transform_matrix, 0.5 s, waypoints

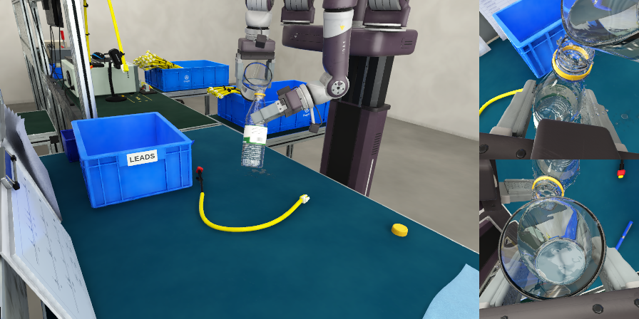R 447 59 253, -3 -8 -100, 94 -34 0, 79. L 490 141 172, 75 -48 -46, -65 -65 -38, 57. Camera 1021 817 425, -53 -75 -40, -83 56 3
right matrix: 0.340 0.940 -0.031 0.447 0.936 -0.341 -0.085 0.059 -0.090 0.000 -0.996 0.253; gripper: 0.079
left matrix: 0.114 -0.653 0.749 0.490 -0.584 -0.654 -0.481 0.141 0.804 -0.382 -0.456 0.172; gripper: 0.057

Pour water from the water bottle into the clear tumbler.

right matrix: 0.340 0.940 -0.031 0.447 0.936 -0.341 -0.085 0.059 -0.090 0.000 -0.996 0.254; gripper: 0.069
left matrix: 0.112 -0.651 0.750 0.490 -0.585 -0.654 -0.480 0.141 0.803 -0.385 -0.454 0.173; gripper: 0.045
